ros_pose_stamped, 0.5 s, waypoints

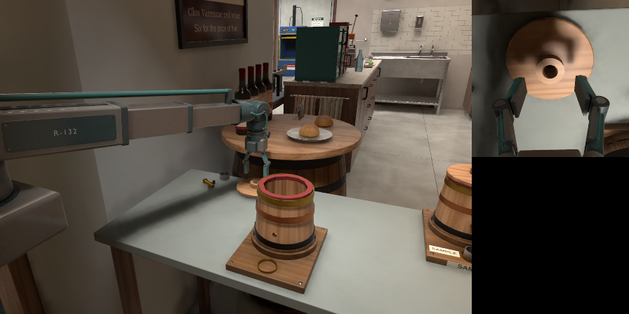R 787 -296 77, 0 0 -100, 0 -100 0, 64. Base. Camera -225 -718 557, 84 42 -36, 44 -90 -2
pose: {position: {x: 0.7866, y: -0.2960, z: 0.0774}, orientation: {x: 1.000, y: -0.001, z: -0.002, w: 0.000}}
gripper: {position: 0.0637}
base: {forward: 0.0000, left: 0.0000, turn_left: 0.000}

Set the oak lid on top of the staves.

pose: {position: {x: 0.7868, y: -0.2948, z: 0.0372}, orientation: {x: 1.000, y: -0.001, z: -0.001, w: 0.000}}
base: {forward: 0.0000, left: -0.0001, turn_left: 0.000}
